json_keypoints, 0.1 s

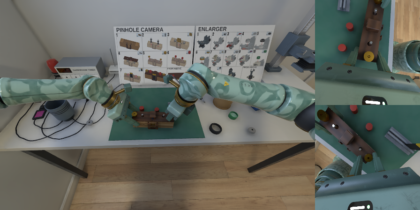R 502 -44 72, 18 22 -96, 83 -56 2, 31. L 504 101 38, 0 -61 -79, -100 1 0, 49. Base. Head 2 49. Camera 204 3 474, 65 2 -76, 4 -100 0
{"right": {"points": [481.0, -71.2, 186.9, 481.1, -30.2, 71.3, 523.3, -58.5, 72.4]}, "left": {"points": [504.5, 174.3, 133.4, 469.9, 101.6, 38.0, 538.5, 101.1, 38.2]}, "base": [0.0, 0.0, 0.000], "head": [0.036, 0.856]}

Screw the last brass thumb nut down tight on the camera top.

{"right": {"points": [495.1, -54.8, 191.0, 481.0, -32.3, 71.3, 525.3, -57.0, 72.1]}, "left": {"points": [504.4, 174.4, 133.8, 490.4, 101.4, 38.4, 518.9, 101.4, 38.6]}, "base": [0.0, -0.1, 0.000]}
